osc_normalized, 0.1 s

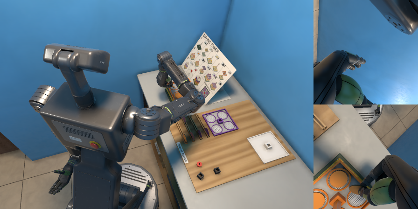R 531 -197 941, 47 -44 -77, -54 55 -64, 0, tips 15 40 124, 16 53 126, 7 45 62, -10 43 56, -22 42 51. L -144 285 701, -64 16 75, 77 15 62, 96, tips 15 12 123, 21 -106 124, 4 -106 125, -13 -107 122, -28 -104 102. Base. Camera -364 -386 1854, 61 19 -77, 29 -96 -1

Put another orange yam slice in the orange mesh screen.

[0.097, -0.005, -0.029, -0.036, -0.015, 0.031, 0.99, 0.000, 0.000, 0.000, 0.000, 0.000, 0.000, 0.000, 0.000, 0.000, 0.000, 0.000, 0.000, 0.000, 0.000, 0.000, 0.000, 0.000, 0.000, 0.000, 0.000, 0.000, -1.00, 0.000, 0.000, 0.000, 0.000, 0.000, 0.000, 0.000, 0.000, 0.000, 0.000, 0.000, 0.000, 0.000, 0.000, 0.000, 0.000, 0.000, 0.000]
